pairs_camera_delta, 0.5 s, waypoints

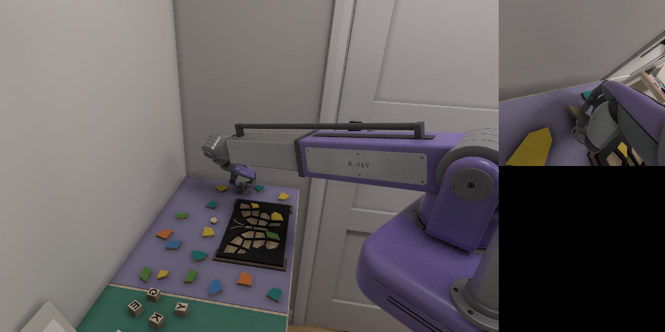R -22 89 1193, -2 88 47, 92 -17 36, 0, tips 18 34 104, 19 59 105, 7 34 83, -8 30 75, -17 31 66. Base. Camera 650, 2 -88 -47

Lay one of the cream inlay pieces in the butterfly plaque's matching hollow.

position x=+6 y=-4 z=-30 rotation rx=+0.9 ry=-22.5 rz=-12.1 grip=+1 thumb thumb_x=+0 thumb_y=+5 thumb_z=-3 index index_x=+1 index_y=-8 index_z=-5 middle middle_x=+0 middle_y=-3 middle_z=-8 ring ring_x=+0 ring_y=-2 ring_z=-7 little little_x=+2 little_y=+0 little_z=-8
